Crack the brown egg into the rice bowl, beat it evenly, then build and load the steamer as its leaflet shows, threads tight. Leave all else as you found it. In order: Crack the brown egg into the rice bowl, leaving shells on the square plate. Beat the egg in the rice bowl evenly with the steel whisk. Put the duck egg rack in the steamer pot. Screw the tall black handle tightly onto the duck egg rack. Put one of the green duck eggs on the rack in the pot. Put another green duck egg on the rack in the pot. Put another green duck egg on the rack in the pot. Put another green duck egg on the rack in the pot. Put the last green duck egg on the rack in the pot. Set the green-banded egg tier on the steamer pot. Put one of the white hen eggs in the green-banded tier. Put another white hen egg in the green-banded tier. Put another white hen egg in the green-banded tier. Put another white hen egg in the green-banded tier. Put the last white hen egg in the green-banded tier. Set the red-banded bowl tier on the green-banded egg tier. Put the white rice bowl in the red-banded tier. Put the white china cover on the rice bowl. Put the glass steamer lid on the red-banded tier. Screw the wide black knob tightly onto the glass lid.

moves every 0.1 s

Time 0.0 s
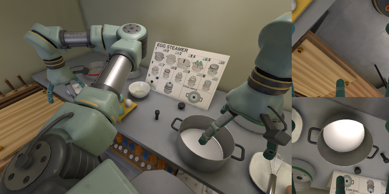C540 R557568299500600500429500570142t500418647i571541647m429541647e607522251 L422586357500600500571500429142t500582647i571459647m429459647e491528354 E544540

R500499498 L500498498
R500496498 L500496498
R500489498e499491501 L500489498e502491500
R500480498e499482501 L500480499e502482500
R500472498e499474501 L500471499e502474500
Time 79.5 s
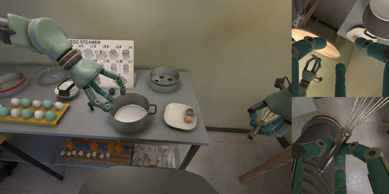C544 R593584305500600500563500423009t500477647i505504644m492504644e641525253 L472573325557581487438553559051t500534646i529483646m471483646e390500289 E504544

L422526490503491531500e474508475
L421522490502488531500e473512475
L421517488502485531500e471517475
L421514486502482530500e471523475
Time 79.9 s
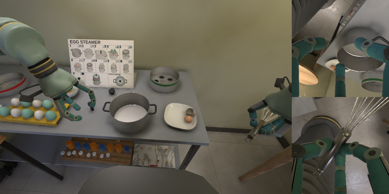C544 R593584305500600500563500423009t500477647i505504644m492504644e641525253 L447580322531595494419529551051t500534646i529483646m471483646e380504279 E504544

L428509486502481527500e473525477
L438506487502482523500e478525482
L457503490501487517500e486517489
L477501495501492510500e494509497
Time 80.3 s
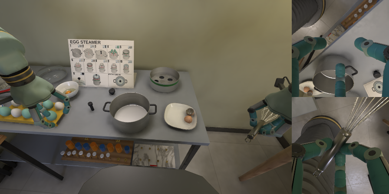C544 R593584305500600500563500423009t500477647i505504644m492504644e641525253 L423583317503600499405503531051t500534646i529484646m471483646e371513271 E504544

hold
hold
hold
hold
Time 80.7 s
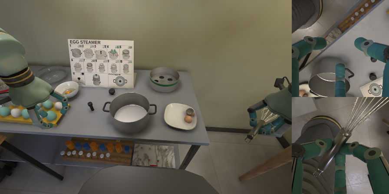C544 R593584305500600500563500423009t500477647i505504644m492504644e641525253 L422584317500600500404500530051t500534646i529484646m471483646e370514271 E504544

hold
hold
L500499499
hold
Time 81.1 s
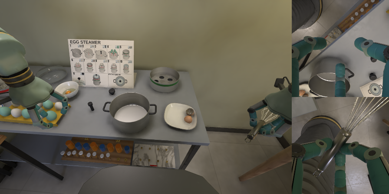C544 R593584305500600500563500423009t500477647i505504644m492504644e641525253 L422584318500600500404500530051t500534646i529484646m471483646e370514271 E504544

hold
B500502499
B501507498
B502516496
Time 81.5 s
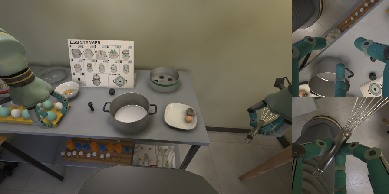C544 R593584305500600500563500423009t500477647i505504644m492504644e640525253 L422583318500600500404500530051t500534646i529484646m471483646e370514271 E504544

B504525494
L495501500 B505534491
B507542489
B508549487
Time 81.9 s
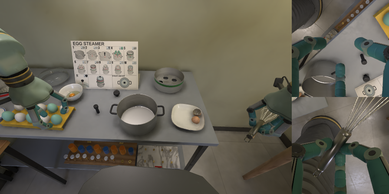C544 R593584305500600500563500423009t500477647i505504644m492504644e642525254 L421584318500600500404500529051t500534646i529484646m471483646e371514270 E504544

B509555485
B509560484
B510565483
B511569482
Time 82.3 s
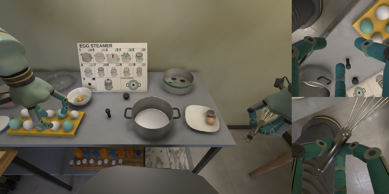C544 R593584305500600500563500423009t500477647i505504644m492504644e643525254 L422584318500600500404500530051t500534646i529484646m471483646e373514270 E504544

B512572481
B512573481
B512573481
B512572481
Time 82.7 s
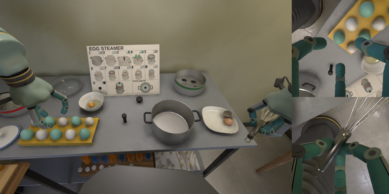C544 R594584305500600500563500423009t500477647i505504644m492504644e641525253 L422584318500600500404500530051t500534646i529484646m471483646e371514271 E504544

B511571481
B510567482
B510563483
B509557485
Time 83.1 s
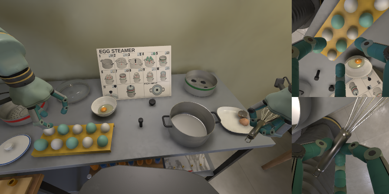C544 R594584305501600500563500423009t500477647i505504644m492504644e644525253 L422584318500600500404500530051t500534646i529484646m471483646e374514270 E504544

B508552487
B507545489
L503498498 B506537490
B505528492
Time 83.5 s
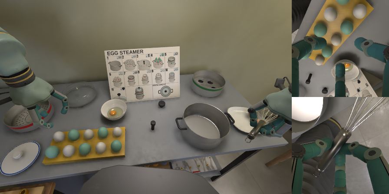C544 R594584305501600500563500423009t500477647i505504644m492504644e644525253 L423584317501600500404501530051t500534646i529484646m471483646e373514270 E504544

B503520494
B502511497
hold
hold
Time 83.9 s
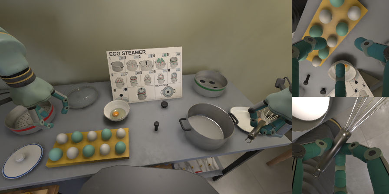C544 R594584305500600500563500422009t500477647i505504644m492504644e642526253 L423584317500600500404500530051t500534646i529484646m471483646e371514271 E504544

hold
hold
hold
hold
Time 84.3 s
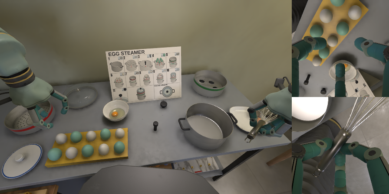C544 R593584305500600500563500423009t500477647i505504644m492504644e641525253 L422584318500600500404500530051t500534646i529484646m471483646e370514271 E504544

R483499505498502503500
R467499511497505506500
R451499517495507509500
R444499520495508511500
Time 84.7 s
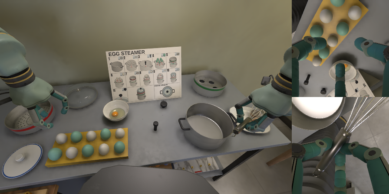C544 R582584309493600496559501419009t500477647i505504644m492504644e637523261 L422584318500600500404500530051t500534646i529484646m471483646e370514271 E504544

R440499521494509512500
R439499521494509513500e474496545
R439499520494509513500
R440499521494509513500
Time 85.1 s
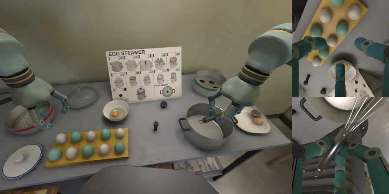C544 R561584317478597490550502413009t500477647i505504644m492504644e629521276 L422584317500600500404500530051t500534646i529484646m471483646e370514271 E504544

R440499521494509512500
R440500521494509512500
R439500521495509512500
R439500521495509513500
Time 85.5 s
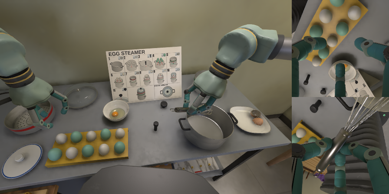C544 R542584323466593486541502409009t500477647i505504644m492504644e619524291 L422584317500600500404500530051t500534646i529484646m471483646e370514271 E504544

R440499521495509513500
R441499520495509513500
R441499520496509513500e469516528
R441500520497509513500e469517526
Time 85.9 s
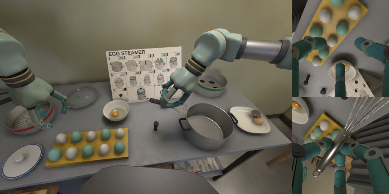C544 R517584332449585485530501405009t500477647i505504644m492504644e608529302 L422584317500600500404500530051t500534646i529484646m471483646e370514270 E504544

R440500520499509514500e469518524
R440500520499510514500
R441499520499510514500
R441499520499509514500
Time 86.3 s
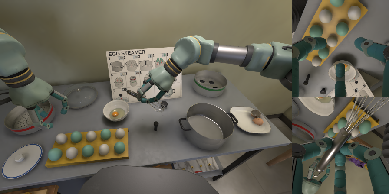C544 R498584339437577489520503402009t500477647i505504644m492504644e597536310 L422584317500600500404500530051t500534646i529484646m471483646e370514270 E504544

R441500520499509514500
R441500520499509514500
R441500520499510513500
R441500520499510513500
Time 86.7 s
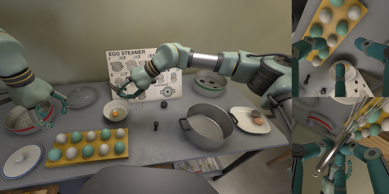C544 R474584347423564496508503400009t500477647i505504644m492504644e584544316 L422584317500600500404500530051t500534646i529484646m471483646e371514270 E504544

R441500520499509513500
R442501520499509513500
R451506517500508512500
R463510512500506509500
